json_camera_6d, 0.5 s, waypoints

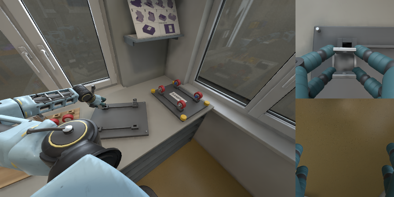R 328 674 276, 0 75 66, 57 -54 62, 112, tips 19 -66 131, 19 66 131, -19 66 131, -19 -66 131. L -340 37 703, -5 29 96, 100 -6 7, 23, tips 19 19 130, 19 -20 131, -19 -20 130, -19 19 130. Base. Head 44 41. Camera 1260, 0 -76 -65
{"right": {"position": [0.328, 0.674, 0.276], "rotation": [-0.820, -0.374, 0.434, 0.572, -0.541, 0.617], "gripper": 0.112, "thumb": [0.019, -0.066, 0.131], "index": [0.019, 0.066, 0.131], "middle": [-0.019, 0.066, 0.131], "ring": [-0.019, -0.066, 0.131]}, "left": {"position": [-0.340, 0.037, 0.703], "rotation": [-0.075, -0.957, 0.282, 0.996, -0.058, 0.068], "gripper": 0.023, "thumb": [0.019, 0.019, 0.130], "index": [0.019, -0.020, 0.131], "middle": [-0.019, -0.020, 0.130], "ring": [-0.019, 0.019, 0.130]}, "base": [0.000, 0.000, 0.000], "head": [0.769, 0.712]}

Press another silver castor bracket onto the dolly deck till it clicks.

{"right": {"position": [0.328, 0.674, 0.276], "rotation": [-0.820, -0.374, 0.433, 0.572, -0.540, 0.617], "gripper": 0.112, "thumb": [0.019, -0.066, 0.131], "index": [0.019, 0.066, 0.131], "middle": [-0.019, 0.066, 0.131], "ring": [-0.019, -0.066, 0.131]}, "left": {"position": [-0.334, 0.037, 0.706], "rotation": [-0.070, -0.961, 0.266, 0.997, -0.056, 0.060], "gripper": 0.008, "thumb": [0.019, 0.007, 0.126], "index": [0.019, 0.001, 0.123], "middle": [-0.019, 0.001, 0.122], "ring": [-0.019, -0.001, 0.122]}, "base": [0.000, 0.000, 0.000], "head": [0.766, 0.714]}
